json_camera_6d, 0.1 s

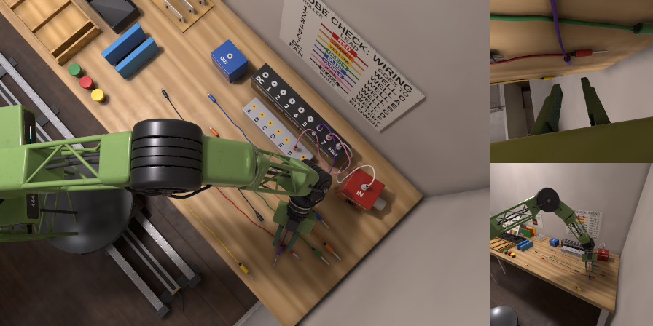R 109 251 1102, -28 85 45, 93 35 -9, 34. Camera 1188, -3 -17 -99
{"arm": {"position": [0.109, 0.251, 1.102], "rotation": [0.231, -0.391, 0.891, 0.931, 0.354, -0.086], "gripper": 0.034}}

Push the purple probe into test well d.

{"arm": {"position": [0.109, 0.253, 1.105], "rotation": [0.231, -0.391, 0.891, 0.931, 0.353, -0.086], "gripper": 0.022}}
